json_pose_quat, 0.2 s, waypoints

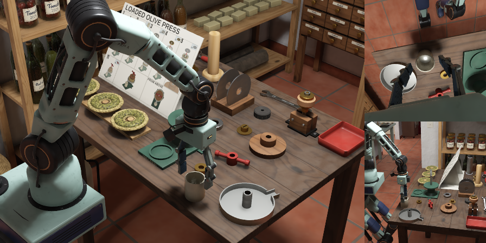R 353 -185 77, 1 0 -100, 0 100 0, 85. Base. Camera -546 -971 1059, 61 56 -56, 68 -73 0
{"arm": {"position": [0.353, -0.185, 0.077], "rotation": [0.005, -0.001, 1.000, 0.000], "gripper": 0.085}, "base": [0.000, 0.000, 0.000]}

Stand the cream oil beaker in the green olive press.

{"arm": {"position": [0.353, -0.185, 0.059], "rotation": [0.000, 0.000, 1.000, 0.000]}}
